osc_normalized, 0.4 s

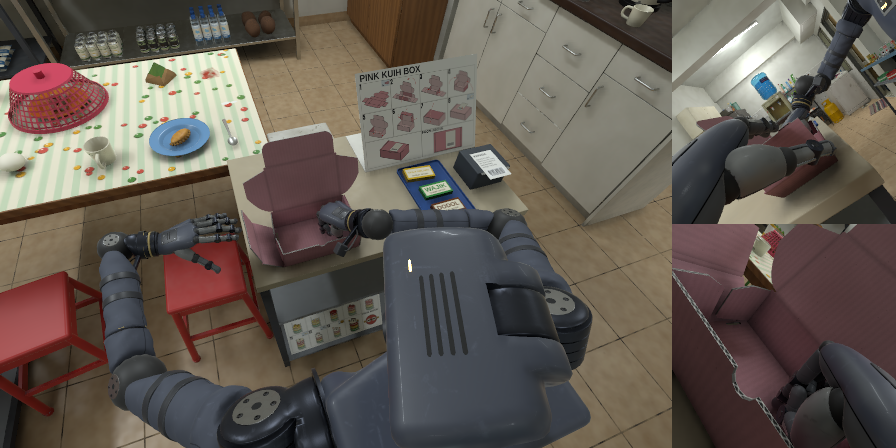R 548 -15 794, 26 14 -96, 84 46 29, 0, tips 21 44 80, 17 47 124, 6 44 74, -10 40 66, -22 39 60. L 530 265 857, -7 -70 -71, 8 71 -70, 60, tips 72 -48 111, 23 -120 117, 4 -126 121, -15 -131 110, -36 -118 92. Base. Camera 2 169 1596, 56 -22 -80, -34 -94 3

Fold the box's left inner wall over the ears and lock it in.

[0.000, 0.000, 0.000, 0.000, 0.000, 0.000, 1.00, 0.000, 0.000, 0.000, 0.000, 0.017, -0.001, 0.000, 0.000, 0.000, 0.000, 0.000, 0.000, 0.000, 0.000, 0.000, 0.000, 0.000, 0.000, 0.000, 0.000, 0.000, -1.00, -0.191, 0.141, -0.012, -0.002, 0.007, 0.008, 0.000, 0.027, 0.008, 0.003, 0.064, 0.027, 0.022, 0.034, 0.021, 0.000, 0.000, 0.000]
